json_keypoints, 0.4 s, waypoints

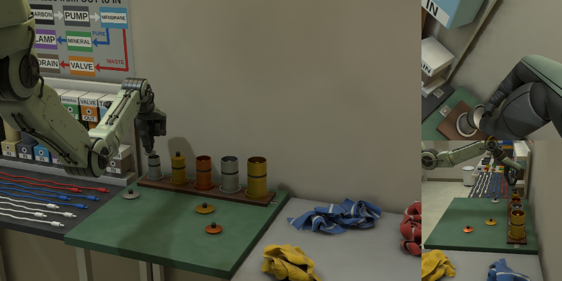R 756 309 140, 2 1 -100, 91 41 2, 1, tips 20 40 148, 22 67 151, 8 54 76, -13 52 68. Base. Camera -595 -1107 895, 71 61 -36, 64 -77 -4
{"arm": {"points": [753.5, 307.5, 260.3, 746.4, 304.6, 140.1, 765.7, 313.4, 140.6], "thumb": [19.7, 40.0, 148.4], "index": [21.7, 67.1, 150.6], "middle": [8.2, 53.6, 75.6], "ring": [-13.3, 51.9, 67.7]}, "base": [0.0, 0.0, 0.000]}

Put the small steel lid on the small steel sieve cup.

{"arm": {"points": [769.6, 311.1, 249.0, 764.4, 309.0, 128.7, 782.6, 317.2, 129.4], "thumb": [21.3, 52.1, 144.9], "index": [23.7, 54.2, 145.3], "middle": [8.2, 53.6, 75.4], "ring": [-13.3, 52.0, 67.7]}, "base": [0.1, 0.0, 0.000]}
